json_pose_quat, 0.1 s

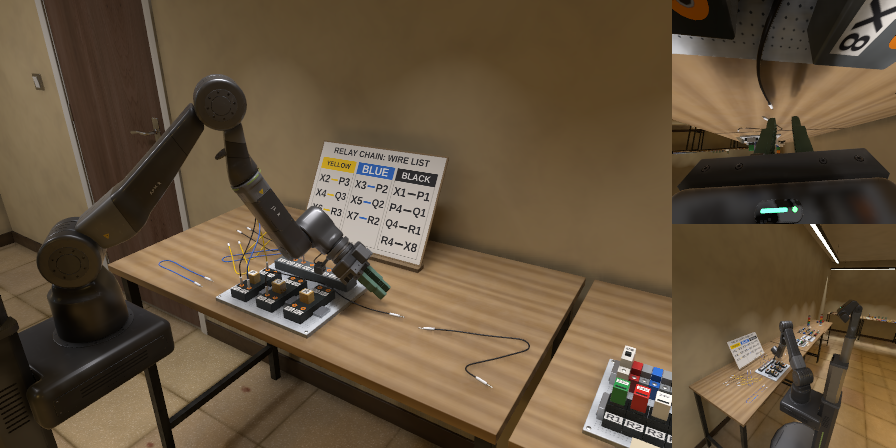R 522 -461 51, 17 -74 -65, 97 23 0, 22. Base. Camera -372 -1022 677, 73 56 -39, 59 -80 -5
{"arm": {"position": [0.522, -0.461, 0.051], "rotation": [0.330, 0.564, 0.711, -0.261], "gripper": 0.022}, "base": [0.000, 0.000, 0.000]}

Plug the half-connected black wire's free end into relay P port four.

{"arm": {"position": [0.513, -0.479, 0.037], "rotation": [0.332, 0.560, 0.712, -0.261]}}
